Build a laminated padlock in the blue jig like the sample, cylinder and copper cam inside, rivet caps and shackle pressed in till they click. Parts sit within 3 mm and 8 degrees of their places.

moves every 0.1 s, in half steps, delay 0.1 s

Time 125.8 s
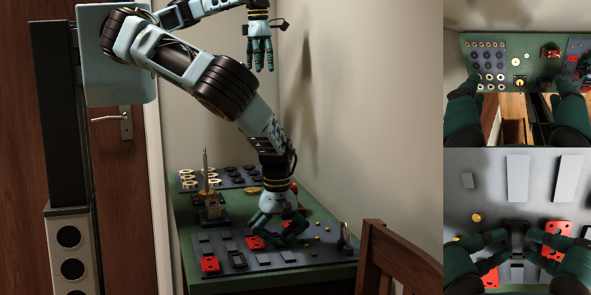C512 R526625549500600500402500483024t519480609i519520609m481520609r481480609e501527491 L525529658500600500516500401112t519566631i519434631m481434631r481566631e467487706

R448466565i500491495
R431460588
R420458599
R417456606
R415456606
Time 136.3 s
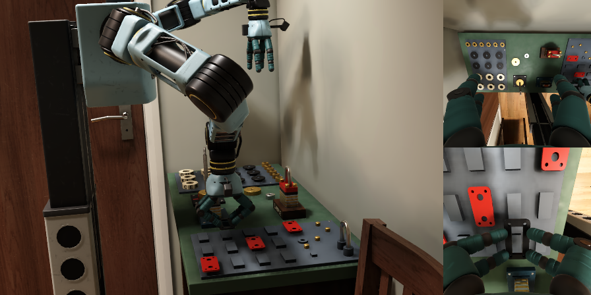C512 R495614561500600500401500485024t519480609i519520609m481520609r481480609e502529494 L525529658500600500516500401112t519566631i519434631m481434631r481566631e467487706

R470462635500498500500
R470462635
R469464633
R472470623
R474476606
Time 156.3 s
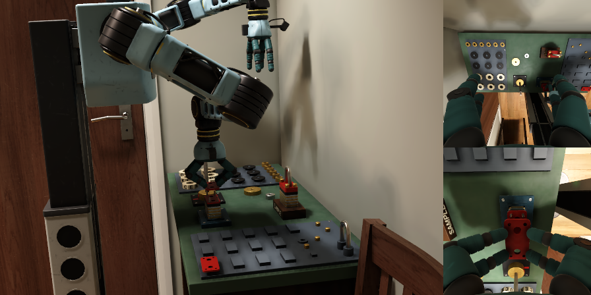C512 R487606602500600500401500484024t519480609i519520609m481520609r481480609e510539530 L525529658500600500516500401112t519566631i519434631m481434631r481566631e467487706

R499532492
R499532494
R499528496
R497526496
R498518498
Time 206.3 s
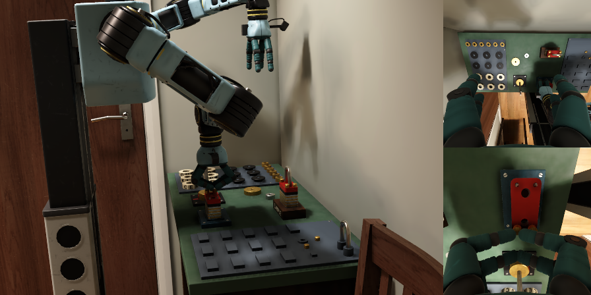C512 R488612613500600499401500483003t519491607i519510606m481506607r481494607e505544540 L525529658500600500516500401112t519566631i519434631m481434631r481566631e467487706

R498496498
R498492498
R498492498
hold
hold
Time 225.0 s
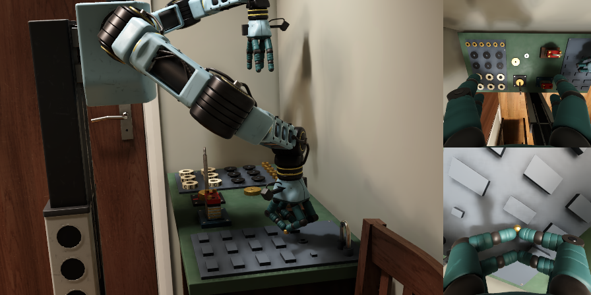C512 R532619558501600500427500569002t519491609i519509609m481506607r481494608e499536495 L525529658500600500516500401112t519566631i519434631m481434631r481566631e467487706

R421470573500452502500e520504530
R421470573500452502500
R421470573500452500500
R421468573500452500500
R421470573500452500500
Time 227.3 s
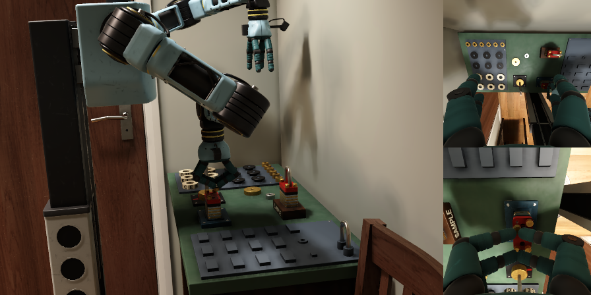C512 R490605599500600500401500484002t519491609i519509610m481506608r481494608e507542525 L525529658500600500516500401112t519566631i519434631m481434631r481566631e467487706

hold
R498510498
R498520498
R498528498
R498528498
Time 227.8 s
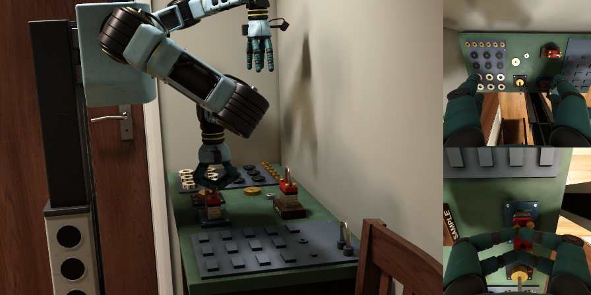C512 R490608599500600500401500484002t519491609i519509610m481506608r481494608e507542525 L525529658500600500516500401112t519566631i519434631m481434631r481566631e467487706

R498528498
R498524498
R498522498
R498524498
hold
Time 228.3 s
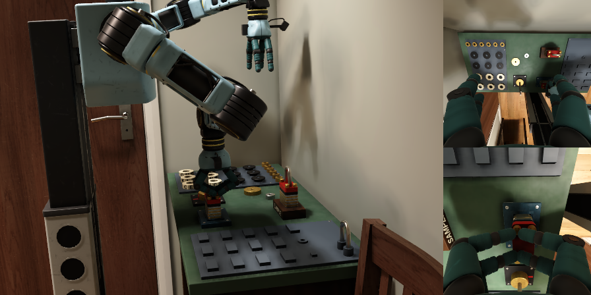C512 R490611599501600500401501484002t519491608i519509607m481506608r481494608e506543526 L525529658500600500516500401112t519566631i519434631m481434631r481566631e467487706

hold
R498512498
R498502498502500502500
R498496498
R498494498
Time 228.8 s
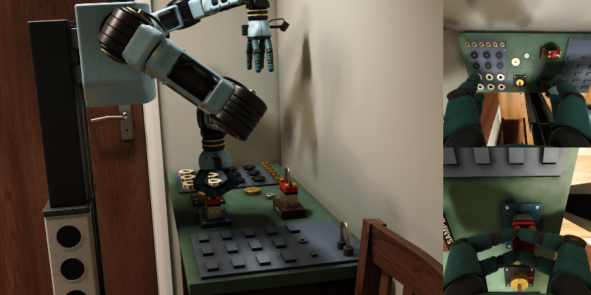C512 R490611599500600499401500484002t519491608i519509608m481506608r481494608e506543526 L525530658500600500516500401112t519566631i519434631m481434631r481566631e467487706

R498494498
hold
hold
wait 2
Rt500504496i500494495m500496497r500504497
R498500500t500501499i500498498m500499499r500501499
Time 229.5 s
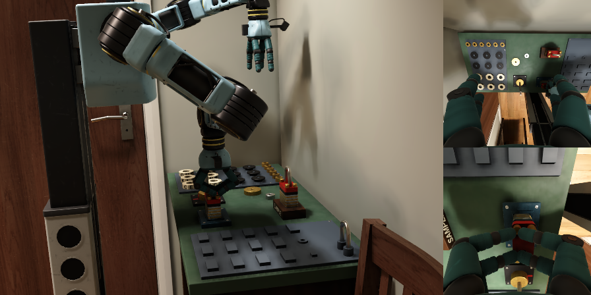C512 R490611599500600500401500484002t519491609i519509609m481507608r481494608e506543525 L525529658500600500516500401112t519566631i519434631m481434631r481566631e467487706

Rt500499500i500501500m500501500r500499500
R500496498t500497500i500504500m500503500r500497500
R503488494t500494500i500506500m500505500r500495500
R514480484t500490500i500510500m500511500r500489500
R541480460t500492500m500510501r500490501
R568486436i500505500r500492501
R592494415t500499500m500504501
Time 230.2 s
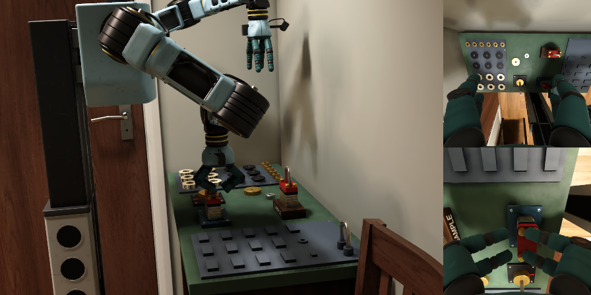C512 R495608594500600500401500484022t519481609i519519609m481517609r481483609e507540520 L525529658500600500516500401112t519566631i519434631m481434631r481566631e467487706

R602496406
R608498401498498500500
R608498401
R610498401
R608498401500500500500
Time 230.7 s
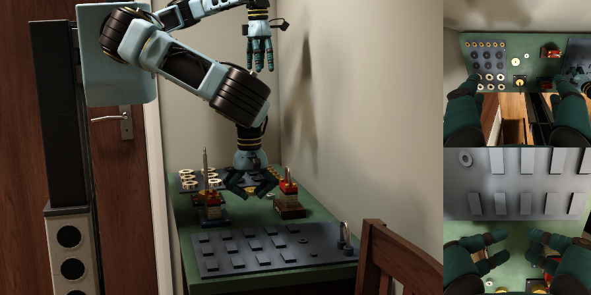C512 R515607577499600500401499483022t519481609i519519610m481519609r481481609e507533505 L525529658500600500516500401112t519566631i519434631m481434631r481566631e467487706

R610500401
R610498401500500500500
R610500401
R608498401
R608498401498500500500
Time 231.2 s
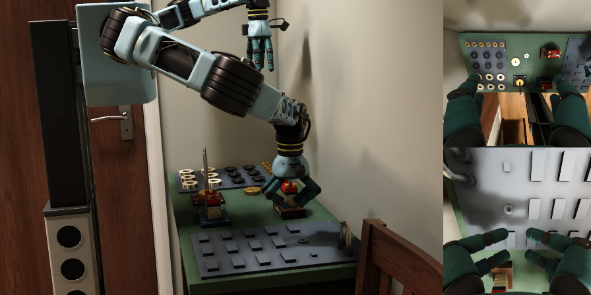C512 R540607554498600500401498483022t519481609i519519610m481519609r481481609e503526493 L525529658500600500516500401112t519566631i519434631m481434631r481566631e467487706

R606498403
R599500410e509488507
R584506422e512492513
R563510443
R539514462
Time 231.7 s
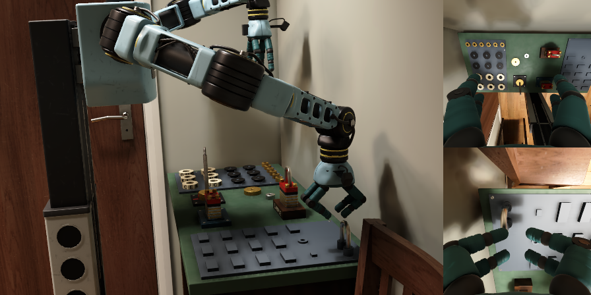C512 R559608537497600500401497483022t519481609i519519610m481519609r481481609e504524493 L525529658500600500516500401112t519566631i519434631m481434631r481566631e467487706

hold
R505506493
R500502498
hold
hold
hold
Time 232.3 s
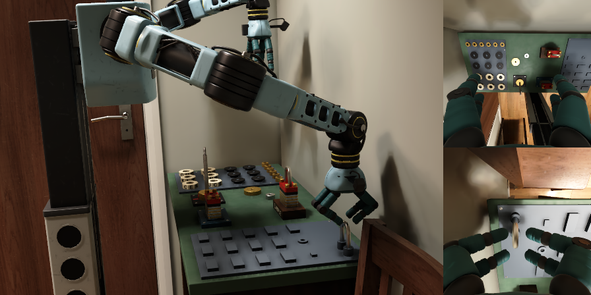C512 R562610534498600499401498483022t519481609i519519610m481519609r481481609e505524494 L525529658500600500516500401112t519566631i519434631m481434631r481566631e467487706

hold
hold
hold
R498498502
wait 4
R498502502
R498508502
R499512504
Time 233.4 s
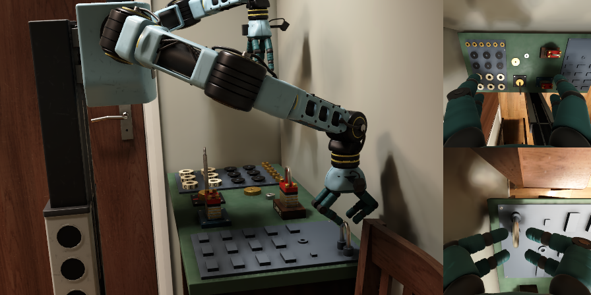C512 R562610535498600499401498483022t519481609i519519610m481519609r481481609e505524495 L525529658500600500516500401112t519566631i519434631m481434631r481566631e467487706

R499512504502500498500
R501512504
R500512502
R498514502
R498514500
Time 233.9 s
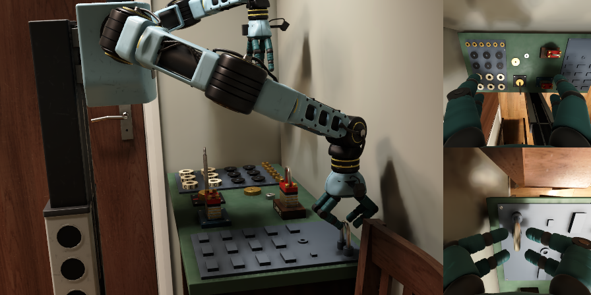C512 R562613535499600500401499483022t519481609i519519610m481519609r481481609e505526496 L525529658500600500516500401112t519566631i519434631m481434631r481566631e467487706

R498514500
R498514500
R498514500
R498512500
R498512500
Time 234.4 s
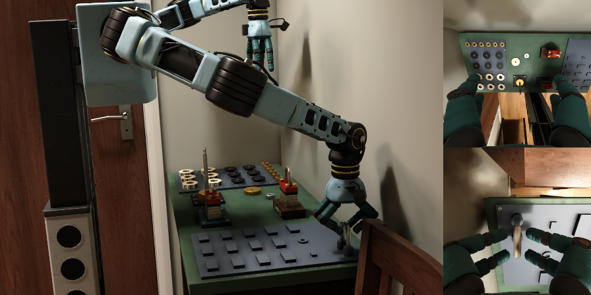C512 R562616535499600500401499483022t519481609i519519610m481519609r481481609e505527497 L525529658500600500516500401112t519566631i519434631m481434631r481566631e467487706

R498510498
R498508498
hold
hold
hold
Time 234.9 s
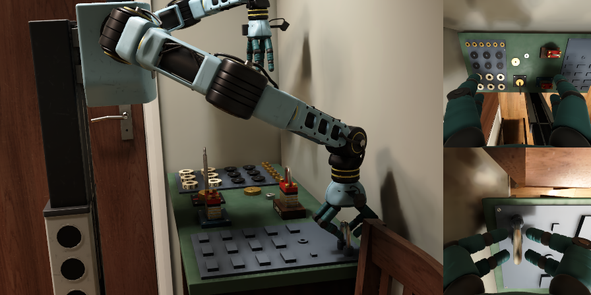C512 R562618535499600500401499483022t519481609i519519610m481519609r481481609e505528498 L525529658500600500516500401112t519566631i519434631m481434631r481566631e467487706

R498500498
R497500496
hold
R497498496
hold
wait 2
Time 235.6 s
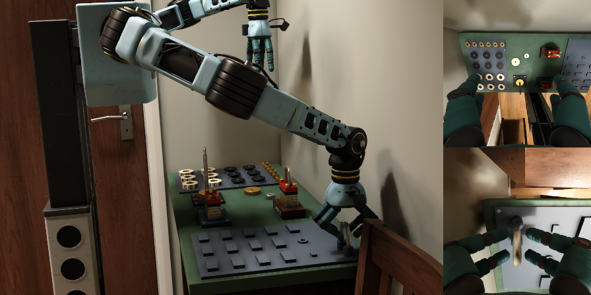C512 R562618535499600500401499483022t519481609i519519610m481519609r481481609e505528498 L525529658500600500516500401112t519566631i519434631m481434631r481566631e467487706

Rt500505500i500495500m500495500r500505500
hold
Rt500505500i500495500m500495500r500505500
Rt500505500i500495500m500495500r500505500
Rt500505500i500495500m500495500r500505500
Rt500505500i500495500m500495500r500505500
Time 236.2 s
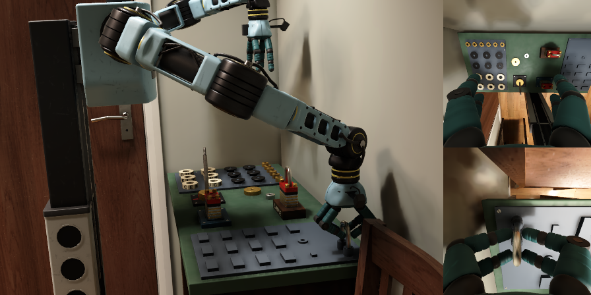C512 R562618535499600500401499483008t519488609i519513610m481512609r481488609e505528498 L525529658500600500516500401112t519566631i519434631m481434631r481566631e467487706

Rt500501500i500499500m500499500r500501500
Rt500505495i500492493m500493494r500507494
Rt500509491i500485486m500486487r500514487
Rt500513488i500481481m500481482r500519482
R498496500t500511491i500482484m500483485r500517485
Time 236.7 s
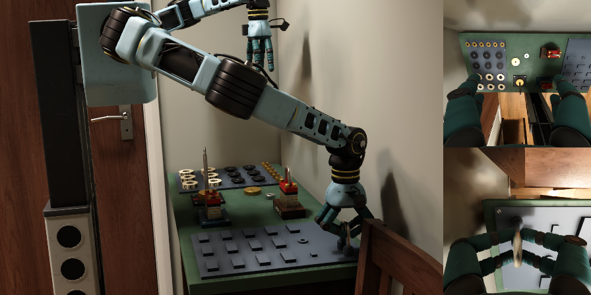C512 R562618535499600500401499483003t519491607i519510608m481510607r481491607e505528498 L525529658500600500516500401112t519566631i519434631m481434631r481566631e467487706

R498484500i500483485
R498472500r500516486
R493460505
R482452515
R456456536
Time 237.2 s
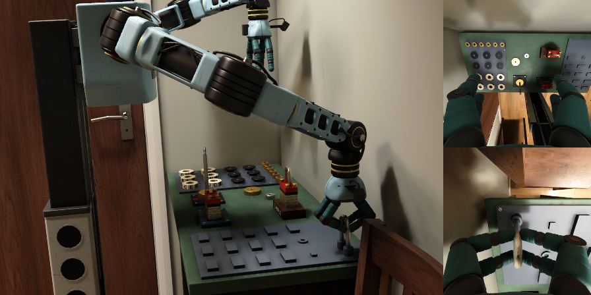C512 R562614535499600500401499483003t519491607i519510608m481510608r481491607e505527496 L525529658500600500516500401112t519566631i519434631m481434631r481566631e467487706

R429464560
R407474577
R398478586
R395480589e503500504
R395480589e508502511
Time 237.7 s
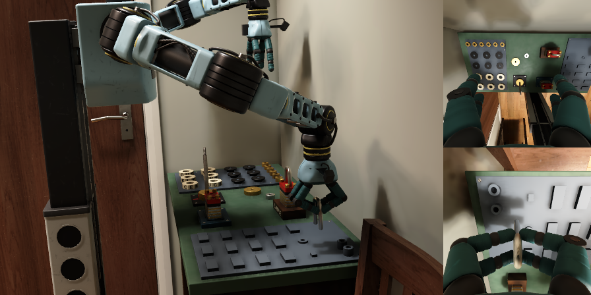C512 R545607550500600500401500483003t519491607i519510608m481510607r481491607e503525492 L525529658500600500516500401112t519566631i519434631m481434631r481566631e467487706

R393480589
R393480589
R393480591
R393480589500502500500
R393480589
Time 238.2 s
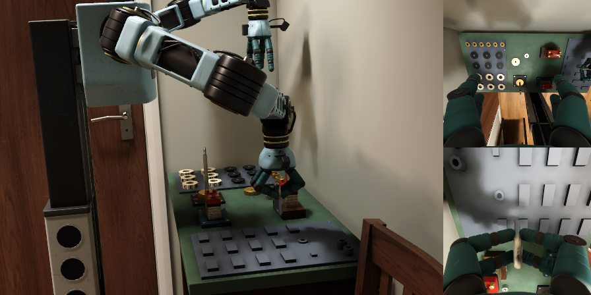C512 R524603569500600500401500484003t519491607i519510608m481510607r481491607e505527498 L525529658500600500516500401112t519566631i519434631m481434631r481566631e467487706

R393480589
R395478589
R395478589
R395478589
R398480586
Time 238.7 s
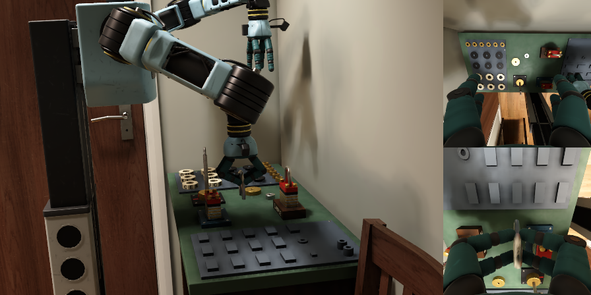C512 R505600585500600499401500484003t519491607i519510608m481510607r481491607e509532509 L525529658500600500516500401112t519566631i519434631m481434631r481566631e467487706

R406484579
R418492567
R440500546
R463504527502500500500
R481506513
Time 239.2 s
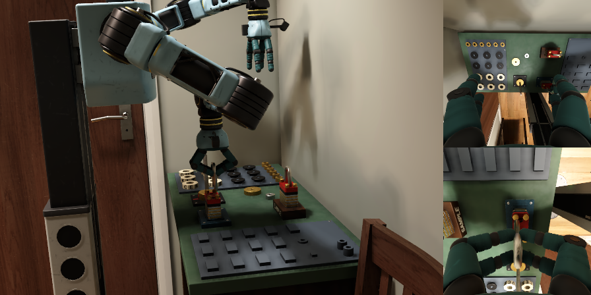C512 R488598600500600499401500484003t519491607i519510608m481510607r481491607e509539528 L525529658500600500516500401112t519566631i519434631m481434631r481566631e467487706

R491504505
Rt500510493i500483486m500483484
R496500501
hold
R498500498
hold
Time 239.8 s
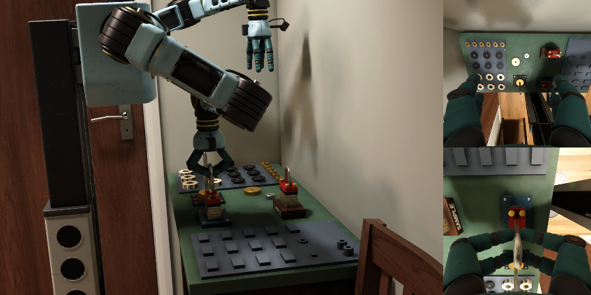C512 R487599602500600500401500484003t519491607i519510608m481509607r481491607e509540529 L525529658500600500516500401112t519566631i519434631m481434631r481566631e467487706

hold
hold
hold
R499500496
hold
hold
R497498496
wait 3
R500500498
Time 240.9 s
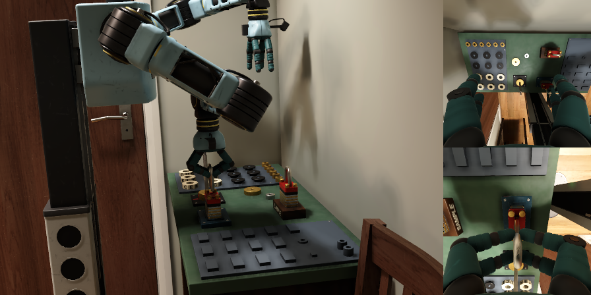C512 R487599601500600500401500484003t519491607i519510608m481509607r481491607e509540528 L525529658500600500516500401112t519566631i519434631m481434631r481566631e467487706

R500504498
R499506496
R499508494
R499510494
R499512494
R499512496
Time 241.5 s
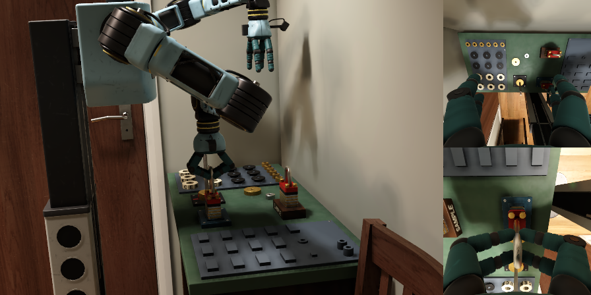C512 R487600601500600500401500484003t519491607i519510608m481509607r481491607e509540528 L525529658500600500516500401112t519566631i519434631m481434631r481566631e467487706

R499512496
R499510496
R499512496
R498510498
R498510498
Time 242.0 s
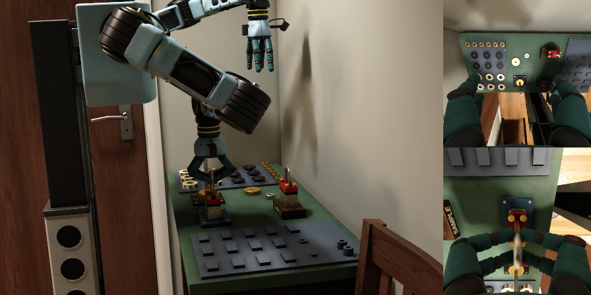C512 R487603600500600500401500484003t519491607i519510608m481509607r481491607e508541527 L525529658500600500516500401112t519566631i519434631m481434631r481566631e467487706

R498498498
hold
hold
hold
hold
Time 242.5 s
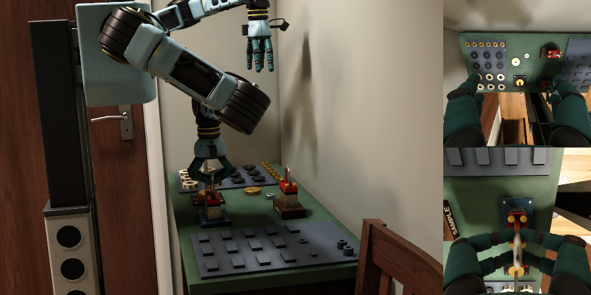C512 R487603600500600500401500484003t519491607i519510608m481509607r481491607e508541527 L525530658500600500516500401112t519566631i519434631m481434631r481566631e467487706

hold
hold
R498494498
R498488498
hold
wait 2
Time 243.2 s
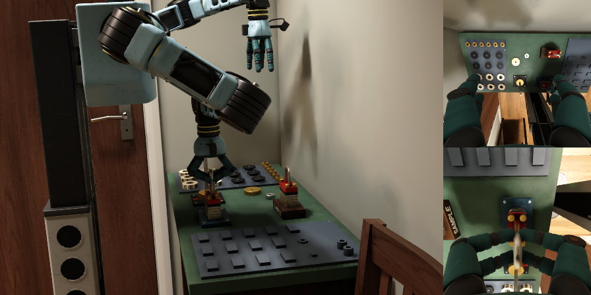C512 R487602600500600500401500484003t519491607i519510608m481509607r481491607e508540527 L525529658500600500516500401112t519566631i519434631m481434631r481566631e467487706

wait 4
R498500498
R498504498
R498508498
R498510498
R498510498
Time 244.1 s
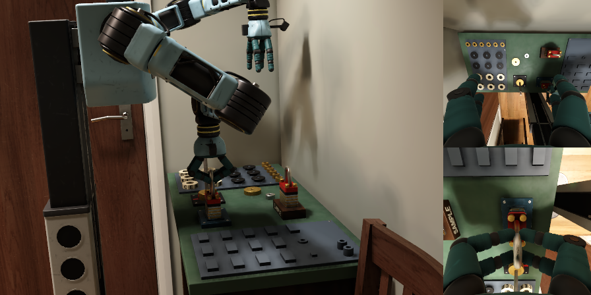C512 R487603600500600500401500484003t519491607i519510608m481509607r481491607e508541527 L525529658500600500516500401112t519566631i519434631m481434631r481566631e467487706

R498510498
hold
hold
hold
hold
R499510496
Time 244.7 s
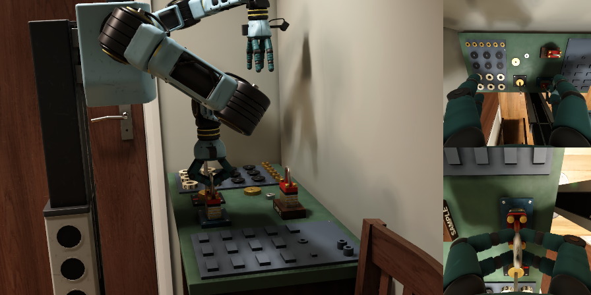C512 R487604600500600500401500484003t519491607i519510608m481509607r481491607e508541527 L525529658500600500516500401112t519566631i519434631m481434631r481566631e467487706

R499522496
R498528498
R498528498
R498526498
R497524496
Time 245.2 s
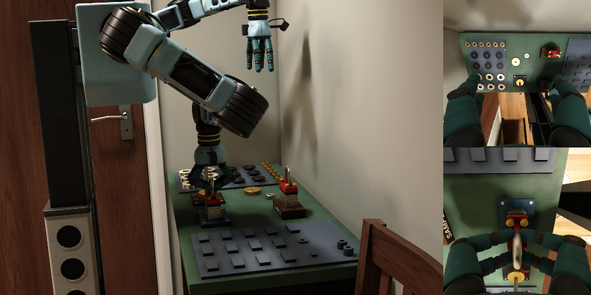C512 R487608600500600500401500484002t519491607i519510607m481509607r481491607e507542527 L525529658500600500516500401112t519566631i519434631m481434631r481566631e467487706

R500524498
Rt500511492i500484486m500484487
R500512498
R500504498
R498498498
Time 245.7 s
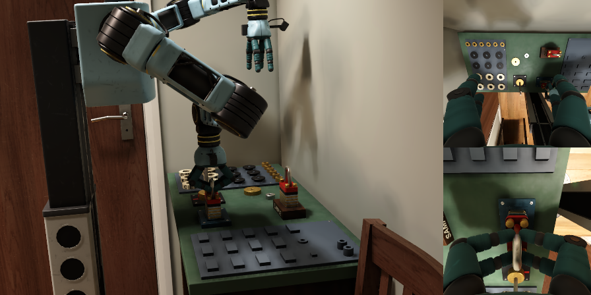C512 R487609600500600500401500484002t519491606i519510606m481509606r481491606e507542527 L525530658500600500516500401112t519566631i519434631m481434631r481566631e467487706

R498496498
R498496498
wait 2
Rt500508494i500487490m500487490r500513490
R498500498t500503498i500495497m500495497r500505497
Rt500499500i500501500m500501500r500499500
R498498498t500497500i500503500m500503500r500497500
R498494498t500495499i500505499m500505499r500495499
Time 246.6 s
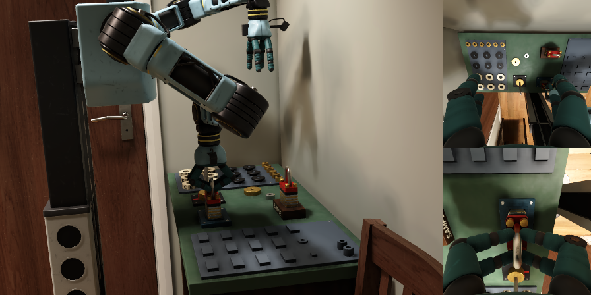C512 R487608600500600500401500484006t519489608i519511608m481511608r481489608e507542527 L525529658500600500516500401112t519566631i519434631m481434631r481566631e467487706

R500486498t500486501i500514501m500515501r500485501
R500466498t500485502r500485502
R499446496t500490502m500510502r500490502
R499424490i500504501
R499412480
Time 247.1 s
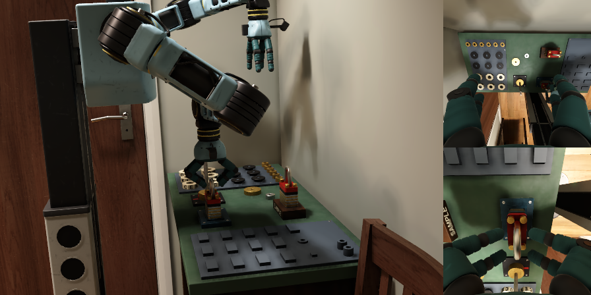C512 R487604600500600500401500484033t519475609i519524609m481524608r481475609e508541527 L525529658500600500516500401112t519566631i519434631m481434631r481566631e467487706

R503416449
R505428417
R507444388
R509456374
R508464378
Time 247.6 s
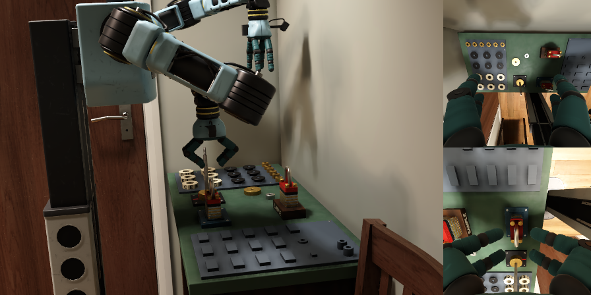C512 R488587587500600501401500484034t519475609i519525609m481525609r481475609e509532510 L525529658500600500516500401112t519566631i519434631m481434631r481566631e467487706

R508472392
R504480425
R504490455
R501496480
hold
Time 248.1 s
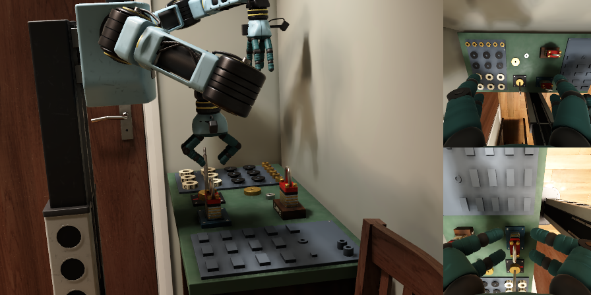C512 R490582570500600501401500484034t519475609i519525609m481525609r481475609e504526494 L525529658500600500516500401112t519566631i519434631m481434631r481566631e467487706

hold
hold
hold
hold
hold
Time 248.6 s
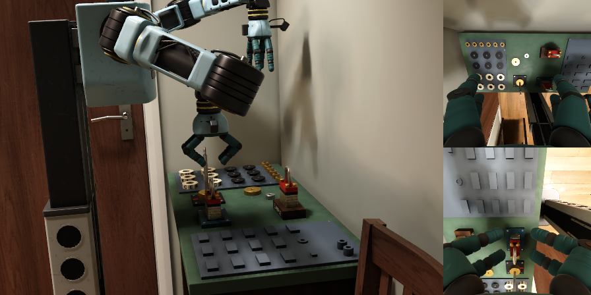C512 R490582569500600500401500484034t519475609i519525609m481525609r481475609e504526494 L525529658500600500516500401112t519566631i519434631m481434631r481566631e467487706

hold
hold
hold
hold
hold
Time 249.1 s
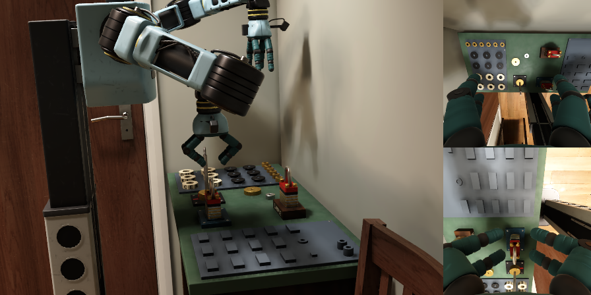C512 R490582569500600500401500484034t519475609i519525609m481525609r481475609e504526494 L525529658500600500516500401112t519566631i519434631m481434631r481566631e467487706

done
